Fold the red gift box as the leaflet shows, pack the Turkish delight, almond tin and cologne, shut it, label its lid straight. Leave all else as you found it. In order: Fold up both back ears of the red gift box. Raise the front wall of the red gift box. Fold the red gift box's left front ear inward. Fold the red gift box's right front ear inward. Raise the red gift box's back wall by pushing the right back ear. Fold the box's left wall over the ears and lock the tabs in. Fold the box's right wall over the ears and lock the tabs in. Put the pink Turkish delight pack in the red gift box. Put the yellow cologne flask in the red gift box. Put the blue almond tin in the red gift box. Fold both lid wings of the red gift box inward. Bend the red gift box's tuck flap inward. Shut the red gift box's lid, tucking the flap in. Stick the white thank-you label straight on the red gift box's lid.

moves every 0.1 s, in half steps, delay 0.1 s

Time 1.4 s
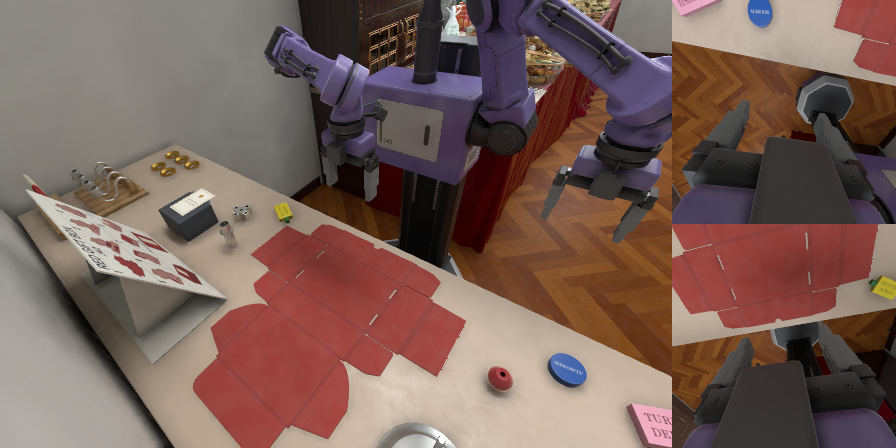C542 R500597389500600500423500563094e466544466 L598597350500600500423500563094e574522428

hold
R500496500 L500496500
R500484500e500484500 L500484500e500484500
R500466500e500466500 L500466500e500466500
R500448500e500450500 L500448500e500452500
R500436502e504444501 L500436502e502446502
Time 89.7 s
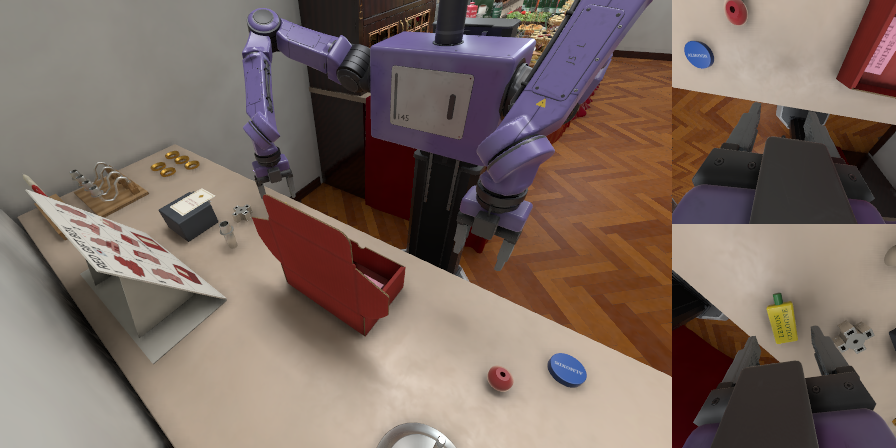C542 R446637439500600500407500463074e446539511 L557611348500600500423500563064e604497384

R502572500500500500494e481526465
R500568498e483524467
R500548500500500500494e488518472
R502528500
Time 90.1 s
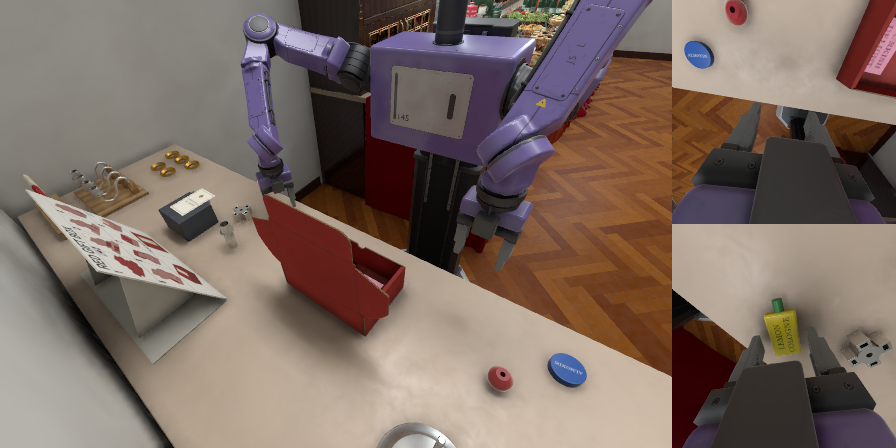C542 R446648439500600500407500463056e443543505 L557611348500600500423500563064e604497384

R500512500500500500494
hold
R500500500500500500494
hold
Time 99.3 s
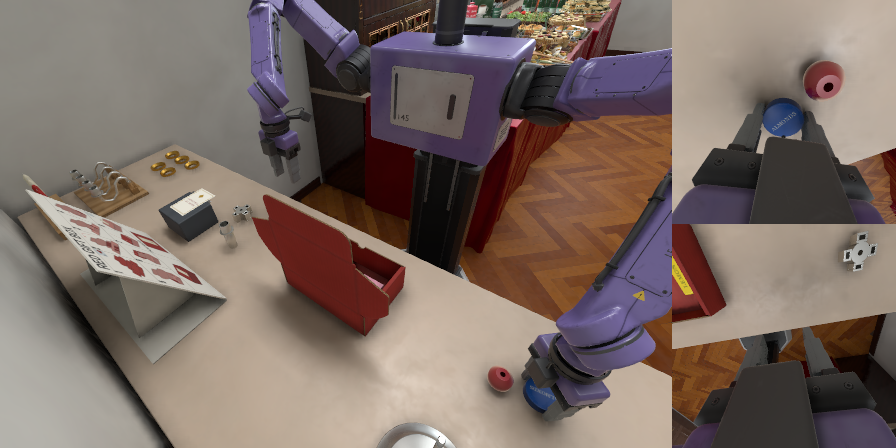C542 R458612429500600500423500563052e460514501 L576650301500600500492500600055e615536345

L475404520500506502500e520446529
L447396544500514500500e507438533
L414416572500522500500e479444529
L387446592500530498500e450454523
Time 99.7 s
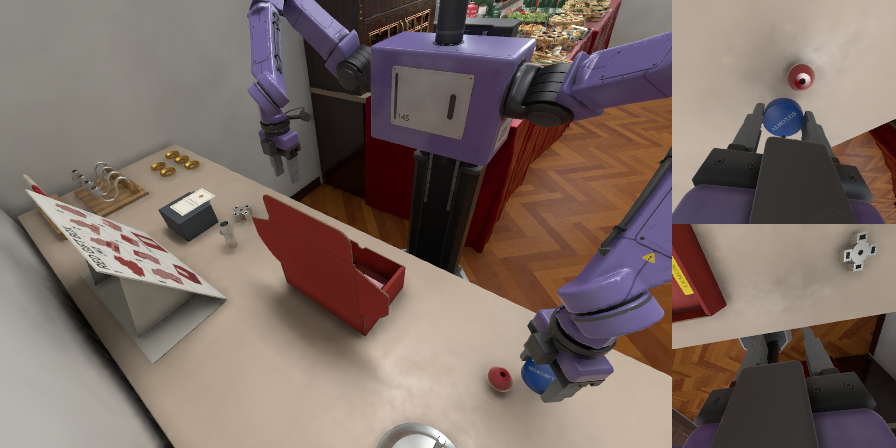C542 R458611429500600500423500563052e460513501 L568634307500600499499501600055e617526350

L373470604502534498500
L368480609502536500500
L368482611502536500500
L368482611502536502500
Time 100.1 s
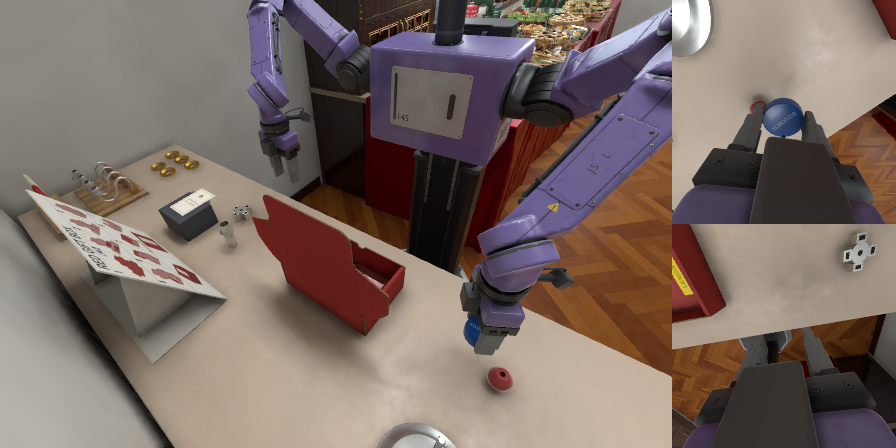C542 R458612429500600500423500563052e460513501 L546629325501600500519500598055e603520353

L366482611500536502500e410492521
L366484611502536502500
L364482609502536502500
L366482609502534500500
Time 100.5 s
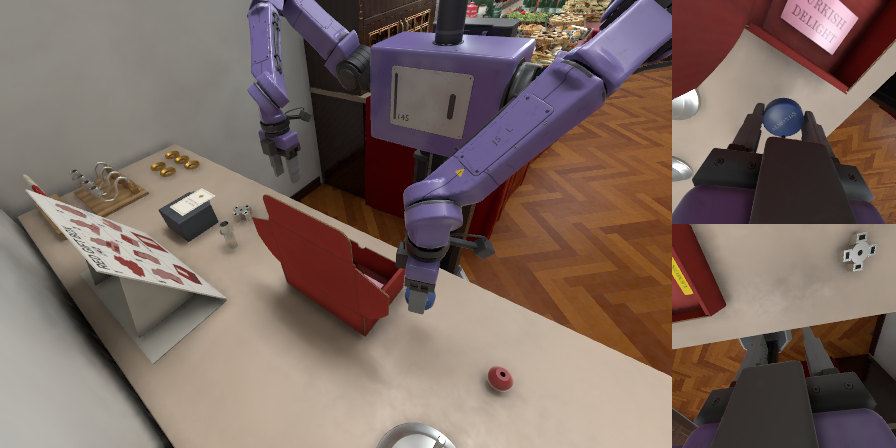C542 R458611429500600500423500563052e460513501 L523626343500600500540500592055e587519358

L366482611500534502500
L366488609500534502500e401524538
L377518601502532502500
L394556587502528502500
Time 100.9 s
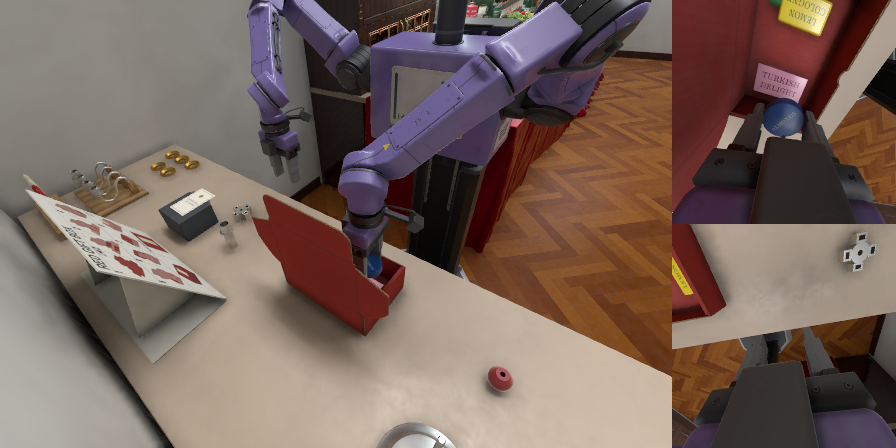C542 R458611429500600500423500563052e460513501 L501624361501600499557500582055e570522364

L431600556502518502500
L463626529500510502500
L489618508
L498594500
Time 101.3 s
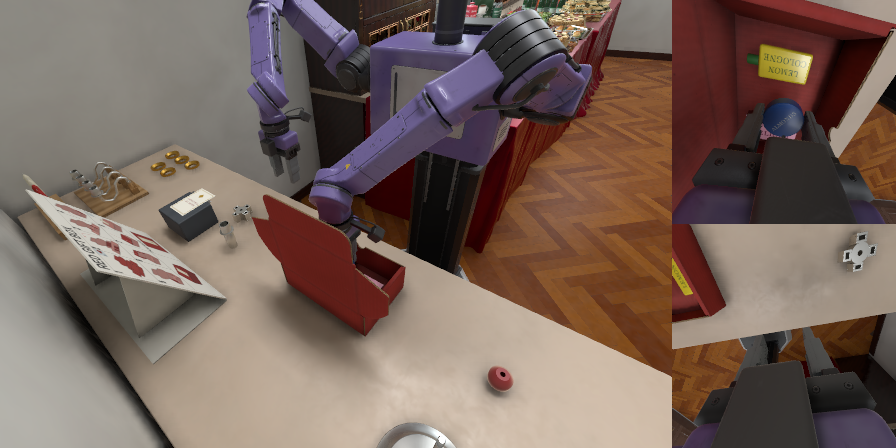C542 R458612429500600500423500563052e460513501 L492643369501600500564499577055e557535367

L500554498
L502526498
hold
hold
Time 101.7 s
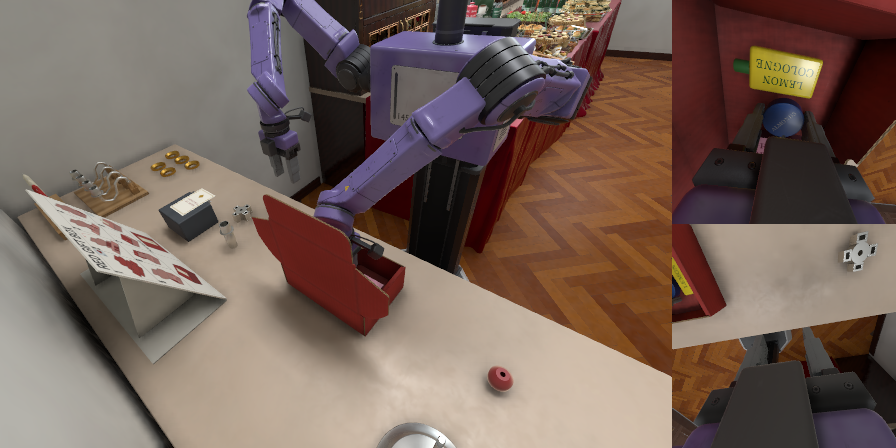C542 R458612429500600500423500563052e460513501 L492650369500600500564500577055e554539367

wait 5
L500500498
hold
hold
hold
L500500500500500500510
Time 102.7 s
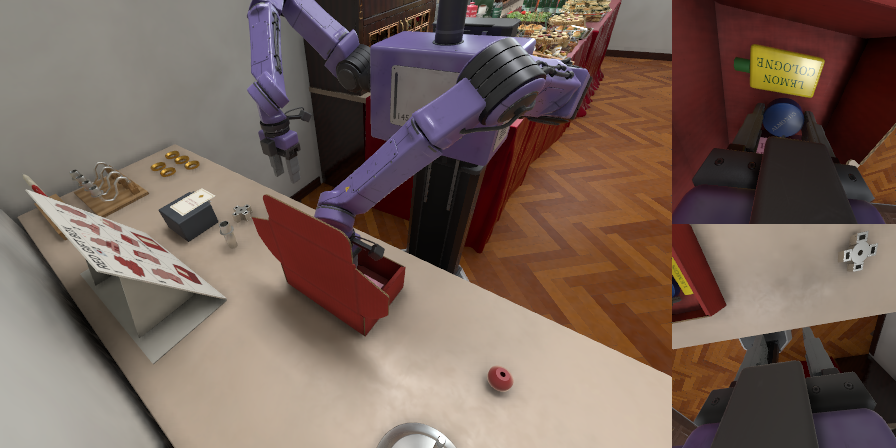C542 R458611429500600500423500563052e460513501 L492650368500600500564500577055e555539367

L500500500500500500509
hold
hold
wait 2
R497486469496468499484 L500468500
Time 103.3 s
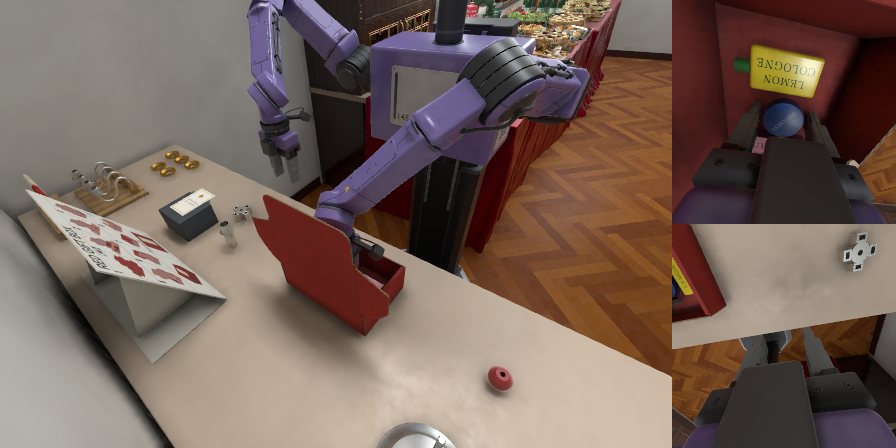C542 R458611429500600500423500563052e460513501 L492650368500600500564500577064e555539367

R491472438492434499500 L500432500e525462496
R487460411488404498500 L503388496
R487456401486392498500e457544461 L510364489502500500472
R488454395484386498500e461544452 L528358462506500503500
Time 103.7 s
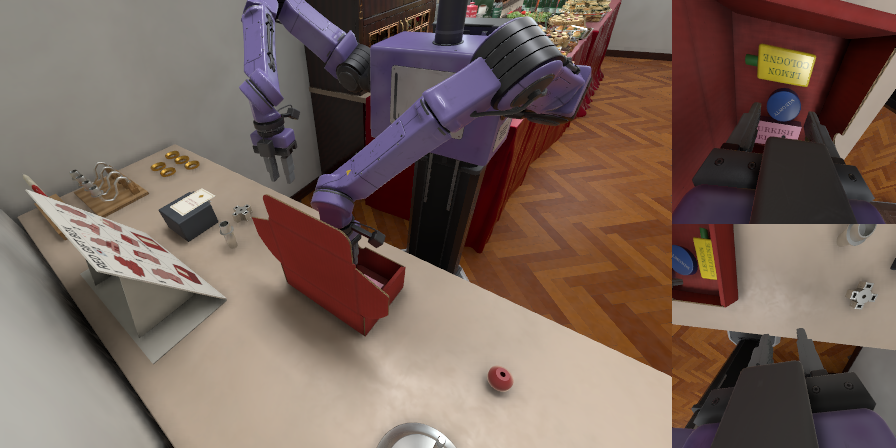C542 R456606416503600495402504521036e454518496 L492634368500600500564501577047e560530366

R488454393484384498500e464542442 L553366433509500505500
R488454393484384498500e472538431 L573380408511500508500
R486454391484386498500e480536422 L583392393513500510500
R481464388486398498500e488536409 L588398388513500510500
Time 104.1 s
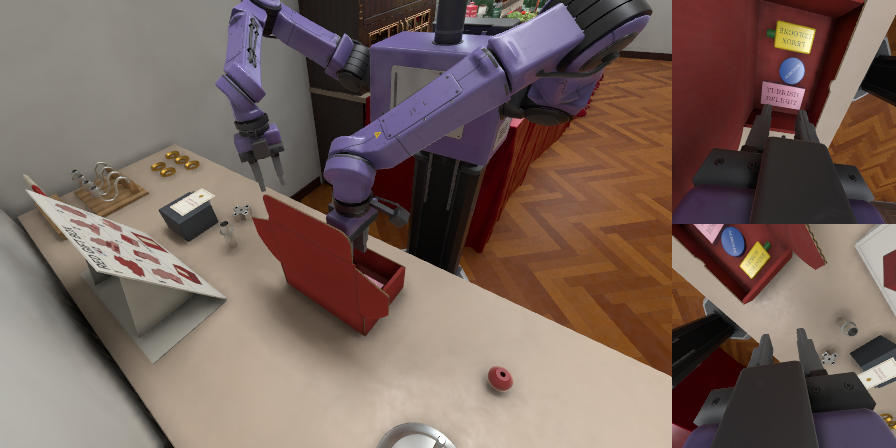C542 R454598398510599491412505453036e449525485 L502612354495600505564500577036e580521359

R472478389488416498500 L584402385513500510500
R467494398492448499500 L564414382511500508500
R467508412 L534432382509500507500
R475510441498492500500 L495464400508500503500
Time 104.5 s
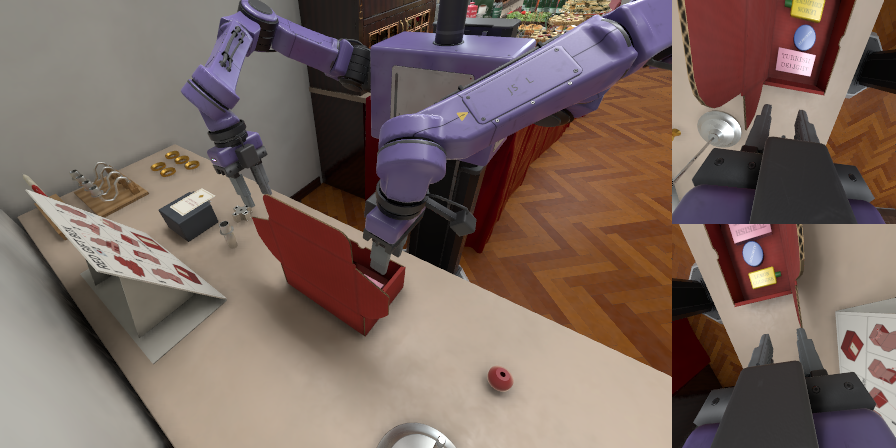C542 R449595380515598491435503424036e449531468 L514597335489599512564498577036e597521353

L467492426
L466506460
hold
hold
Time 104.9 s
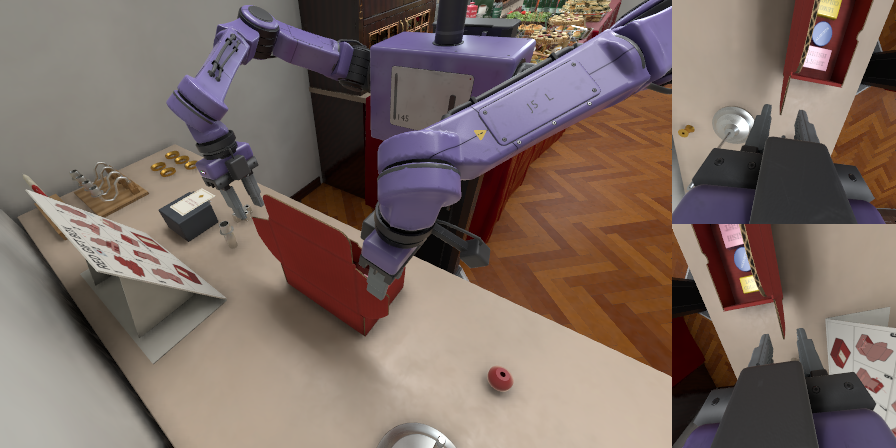C542 R447596377515598491436503423036e450532464 L509596325489598514564497577036e591525352

hold
L500500498
hold
hold
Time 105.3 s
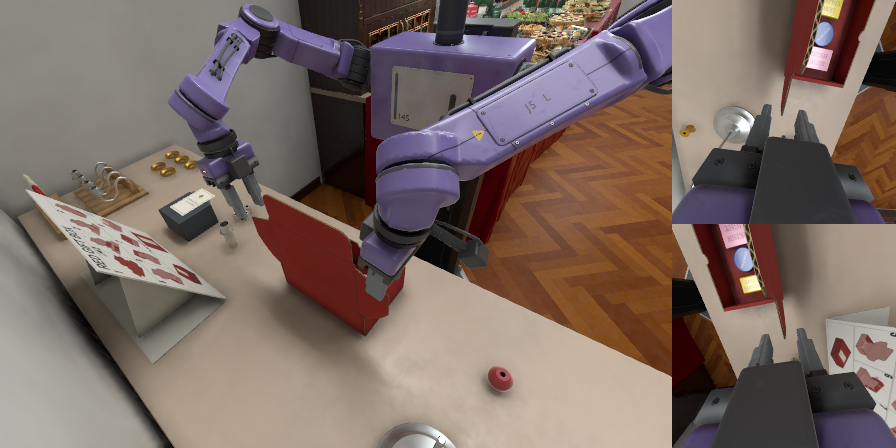C542 R447596377515598491436502423036e450532464 L509596325488598514564497577036e590526352

hold
hold
L502500500
L502500500
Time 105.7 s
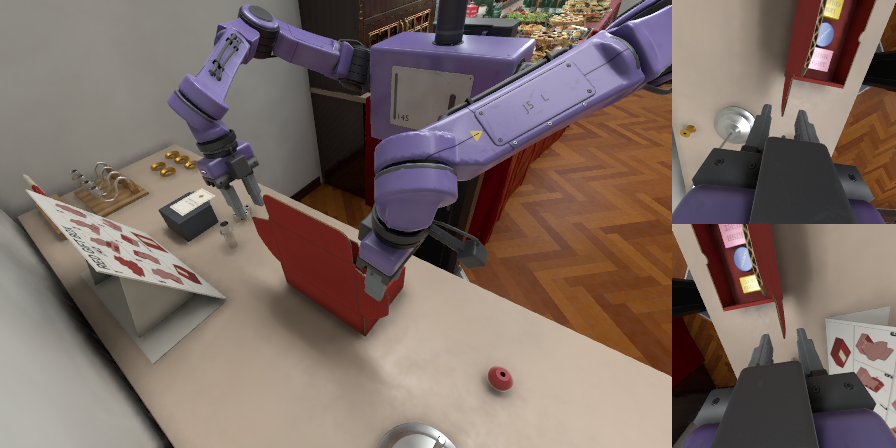C542 R447596377515598491436502423036e450532464 L509596325488598513564497577036e590526352

hold
hold
R507526497498502502494 L499524504498500502494
R511550494498502502482 L497548506496500501482
R511562494 L495560505
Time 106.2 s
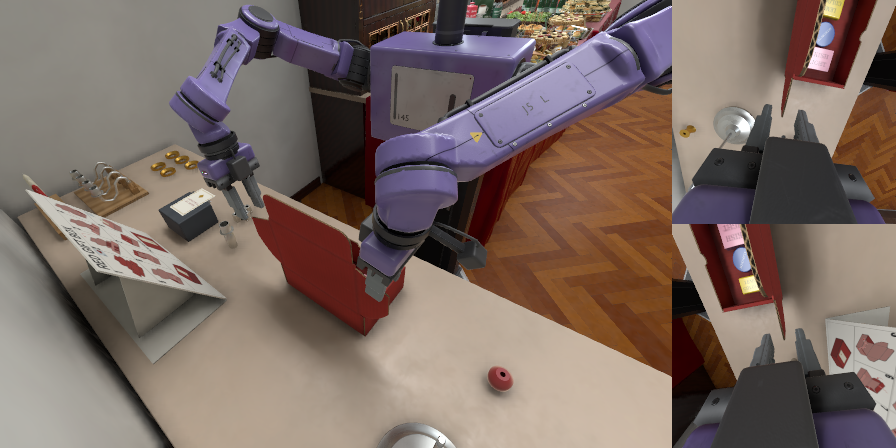C542 R448600376514598490436501424018e450533464 L509600325488598512564498577018e590526351

R509554493500500502496 L493554503498500502496
R505536497 L495536503
R502520498 L497518504
R502506502500504500500e495508503 L501506504500496500500
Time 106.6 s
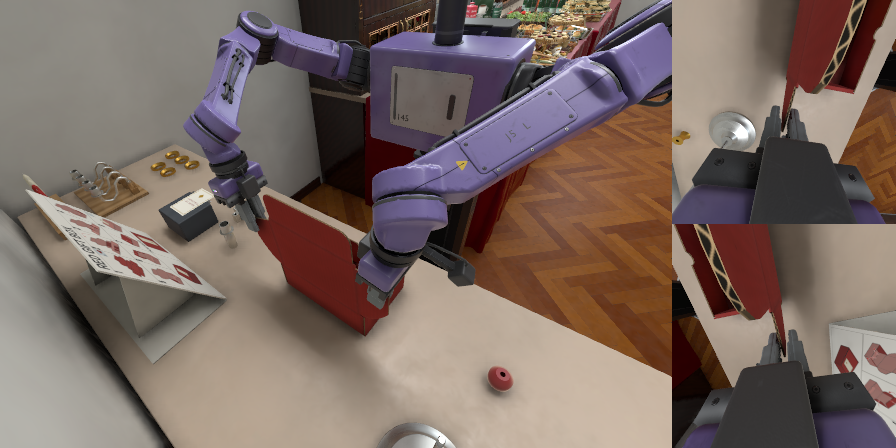C542 R449607375514599490435501424014e450535463 L508607326487599511564499577014e589528350

R503500505500510500486 L503500505500492500486
R505498507500520500500 L505498507500480500500e510492502
R509496509500532500500 L506498511500468500500
R514496512500546500500 L510498516500452500500
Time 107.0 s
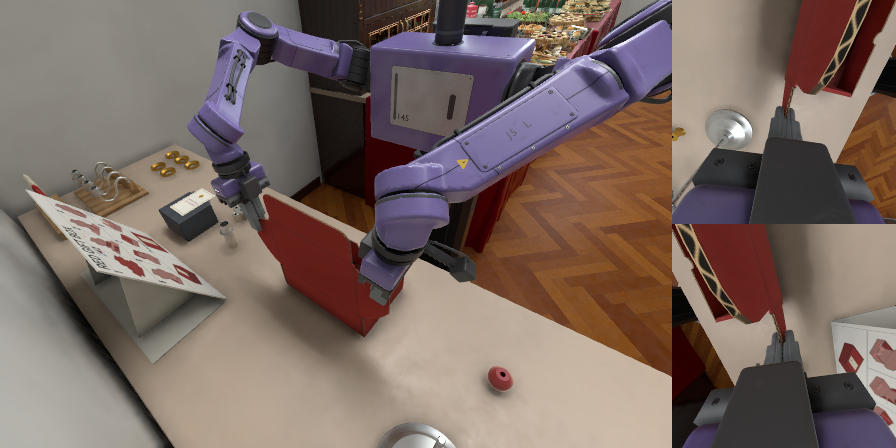C542 R450607376512599488428501431006e449534464 L509607327486599510556499583002e591527351

R522496515500560500500 L513498522500440500500
R528496516500574500500 L512498530500426498500
R534498515502586500500e527450508 L509498536500414498500
R539498510502594500500 L504498541500406498500
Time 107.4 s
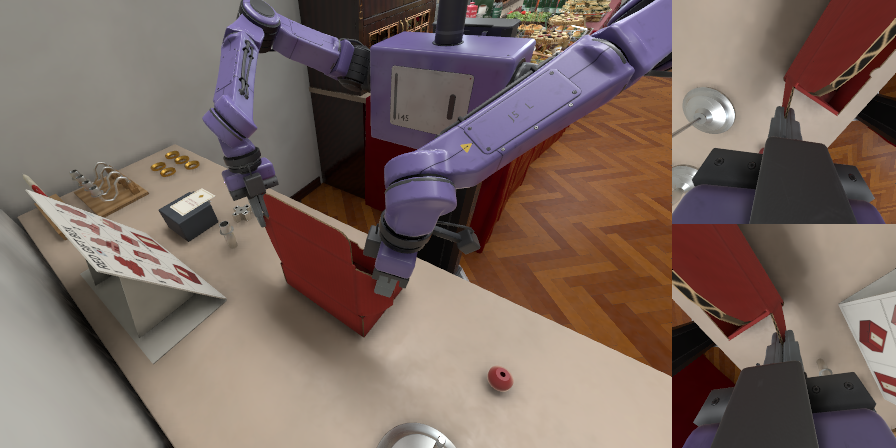C542 R454607379506599484406501465006e452527467 L511607331483598504518499598002e592519356

R542498504502600500500 L498498542501400496500
R545498499500602500500 L491498543501398496500e449446579
R544496492500604502500 L485498542501396496500e439454584
R543498486500602502500 L480498539498398498500e432464587
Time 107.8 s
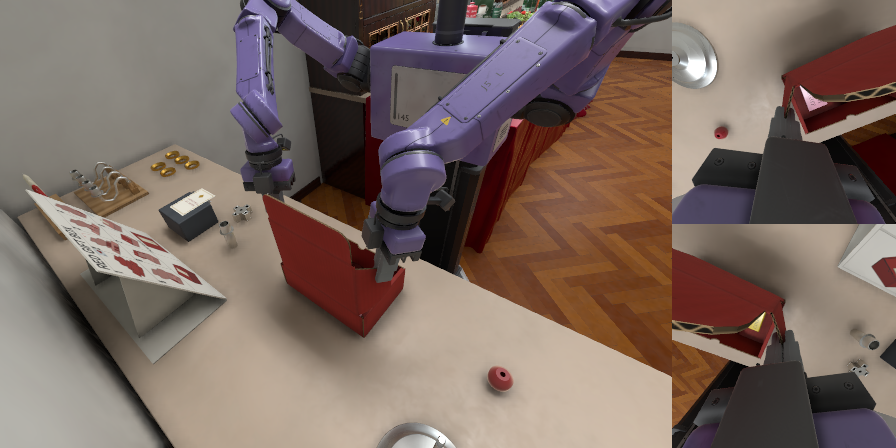C542 R461607379496599485403500525006e463516463 L510607338485599494459499591002e585509369

R539496482500600502500 L476498535498400498500
R534498477500596500500 L471500530498406498500
R528498474500590500500e577484445 L470500524498412500500
R520498475500576500500e562496453 L471500518498424500500
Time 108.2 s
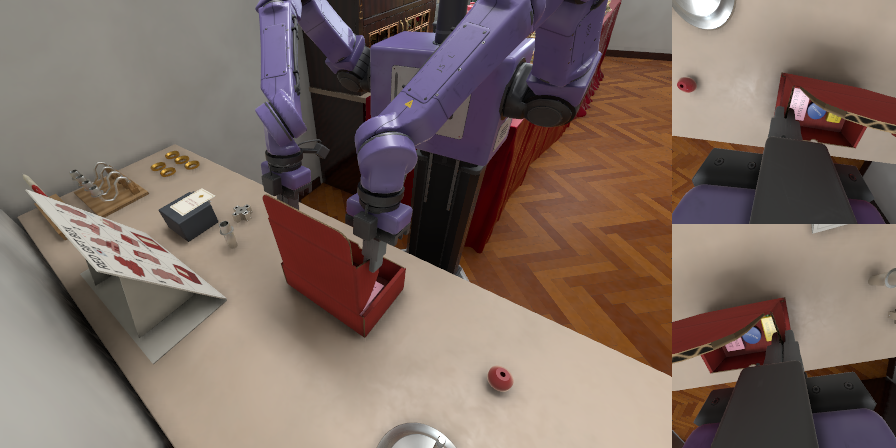C542 R467607376488599490433499574006e478510453 L506606343492599486416501554002e572506383

R515498478500562502500e546500463 L476500513498438500500
R510498485498538502500e530500476 L485500508500462500500
R505498493 L493500505500482500500
hold
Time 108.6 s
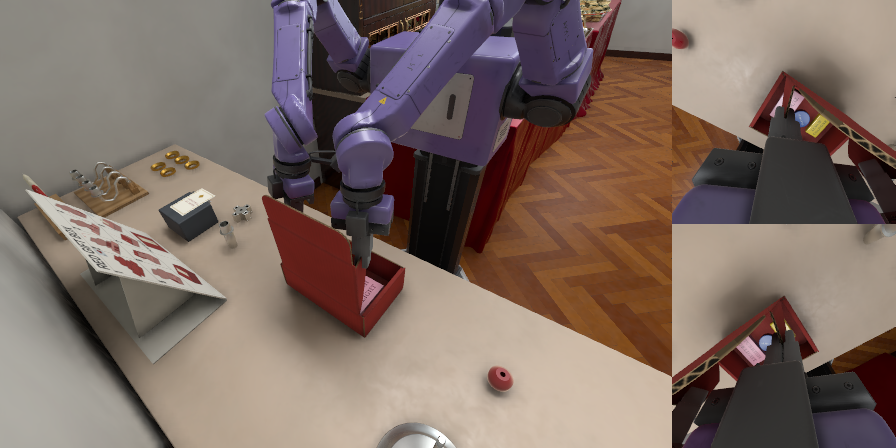C542 R469607373485599494456499590006e484510448 L503607345497599484404501528002e566508389

R502498498500500500500
hold
hold
R502498500
R498498502500488500500 L502500498500510500500
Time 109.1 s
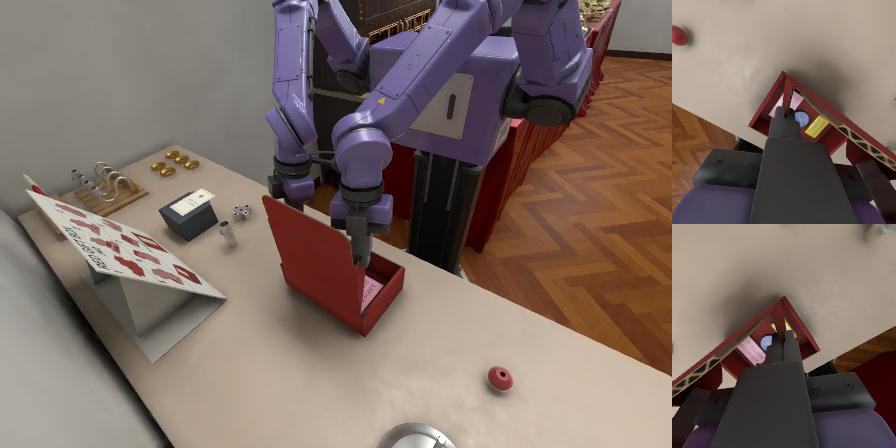C542 R469607373485599494457499590006e484510448 L503607345497599484404501527002e566508389

R493498507500470498500 L509498493502528500500
R486498512500448498500 L518498489502550500500
R481498519500430498500 L524500486502568500500
R476498523500418498500 L527500482502580500500
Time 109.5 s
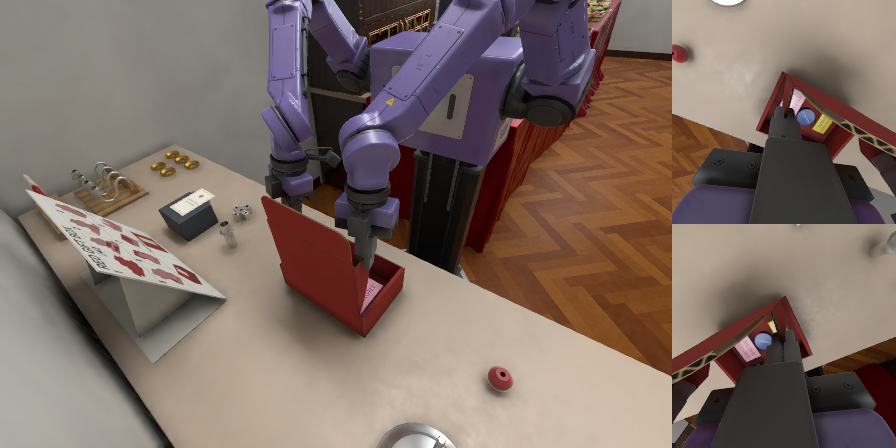C542 R467607375488599491435499576006e478510452 L505606343493599486413501550002e571506383

R472500522500412498500e417526554 L528500478502588500500
R469500520500410498500e417536554 L524498473502588500500
R467500515498414498500e422542547 L521500471502586500500
R468500509498424500500e437542539 L514500472500572502522
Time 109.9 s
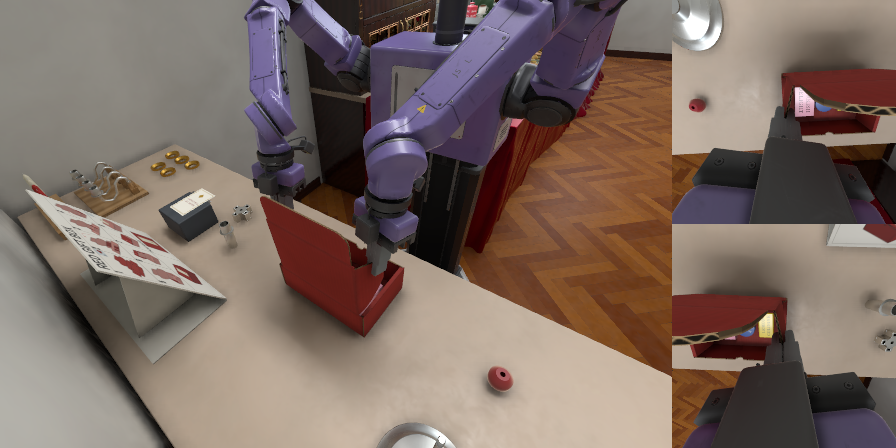C542 R462607378496599486405501532006e464515461 L509606339487599493450499587002e582508371

R473500506498436500500 L511500479500552502500
R479500503500450500500 L508484489500530502500
R486498502500460500500 L509456495500514500500
R490498500500470500500 L507422495498518498512
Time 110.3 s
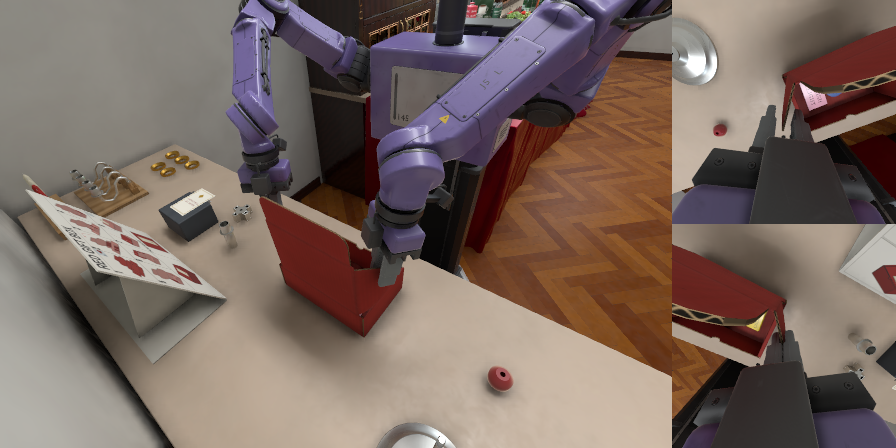C542 R457607379501599485400501499005e457521465 L511604336485599497473499596024e588510366

R492498501500480500500 L506392489499534494500
R496498501498488500500 L497374479498558490500
L488368472498580486500
L465388478498594484500
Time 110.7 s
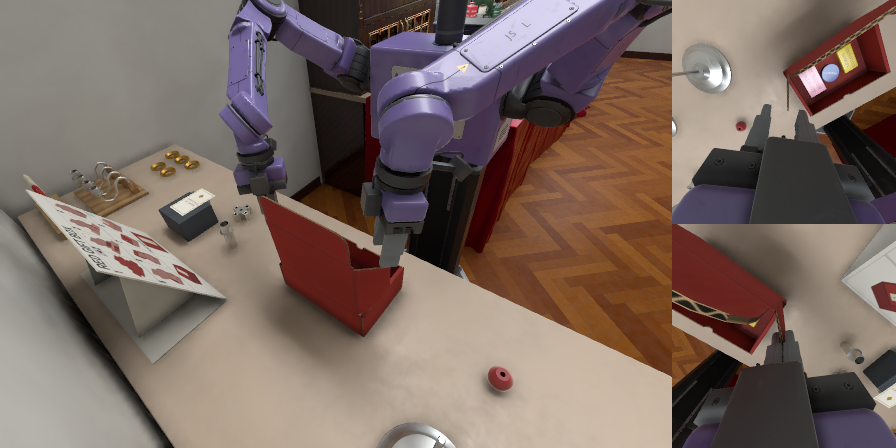C542 R457607379503599485401501489005e455523466 L511584333489599499502501600036e592509366

L434422498498602484500
L407458526498594484500
L389484550498576488500
L393500563497552491500
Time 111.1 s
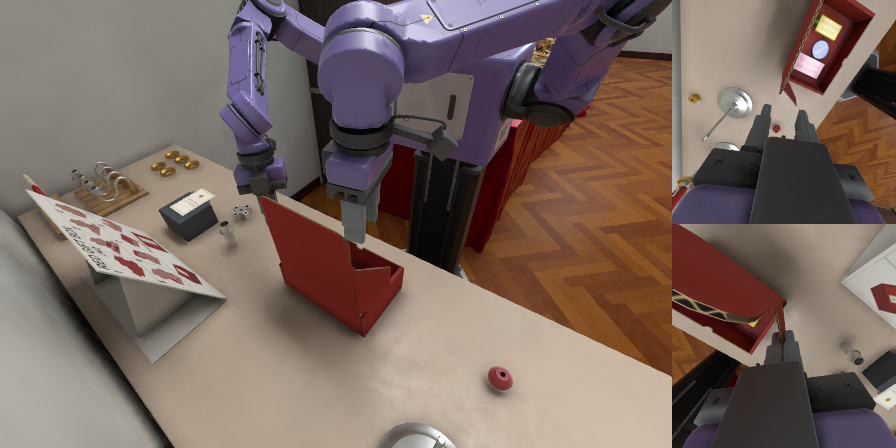C542 R456607379503599484401501489005e455523466 L497573335499600502554499584036e576517365

L410506561499528496500
L440506548e444530520
L470504526e472518508
hold
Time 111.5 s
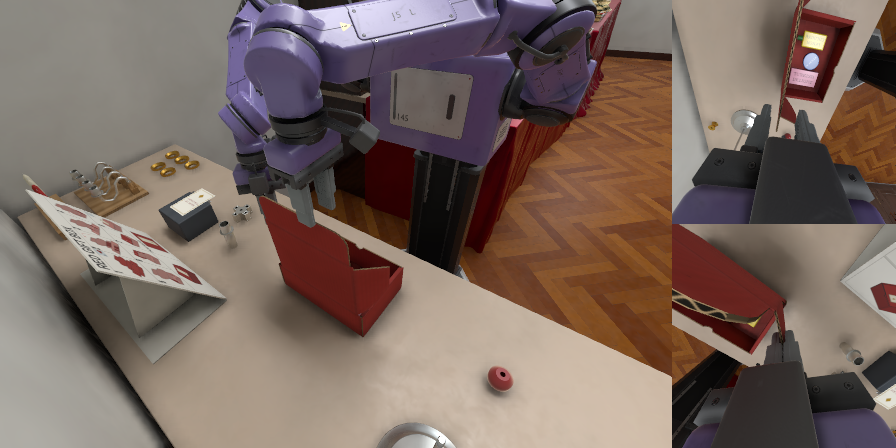C542 R456607379503599484401501489005e455523466 L485574344502600501564498577036e564522369

L498500502
hold
hold
R500500500
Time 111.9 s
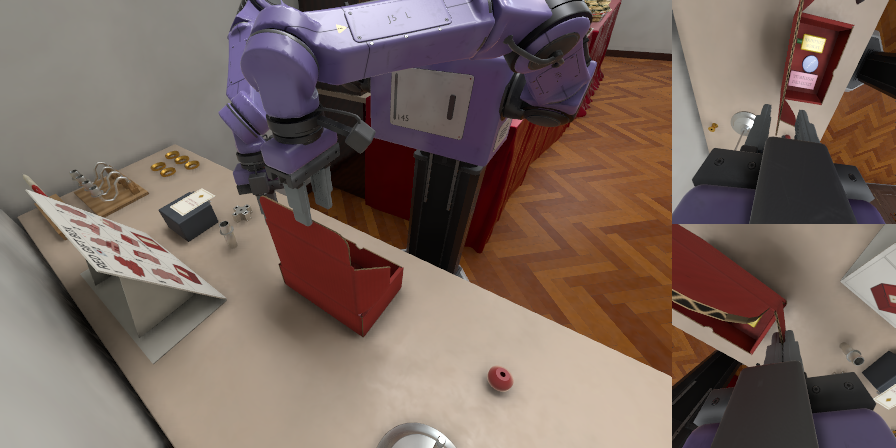C542 R456607379503599484401501489005e455523466 L485574344501600501564498577036e564523369

hold
hold
R500500498
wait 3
L497522495502498498494
L495542493502498498482
